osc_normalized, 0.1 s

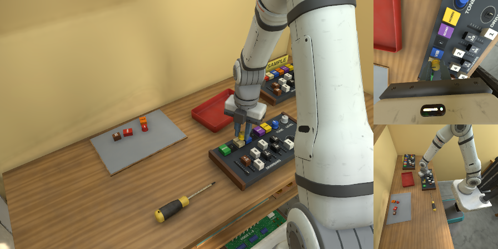R 463 -204 927, 0 1 -100, -91 -41 0, 20. Base. Camera 3 267 1541, 65 -38 -66, -55 -83 -6

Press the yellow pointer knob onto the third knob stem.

[-0.075, -0.141, -0.001, -0.002, -0.017, -0.112, 0.99, 0.000, 0.000, 0.000]
